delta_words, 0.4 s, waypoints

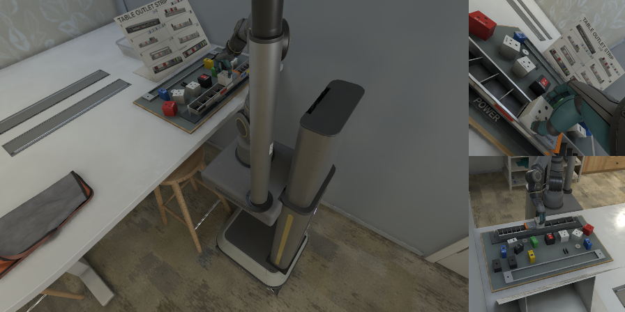R -76 520 888, 1 100 1, -81 0 59, 40, tips 13 13 104, 17 66 105, 3 66 105. Base. Camera 1607, -5 77 64, 100 6 0

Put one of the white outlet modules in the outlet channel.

R down 9 near 1 close 15t501516497i500490498m500493499
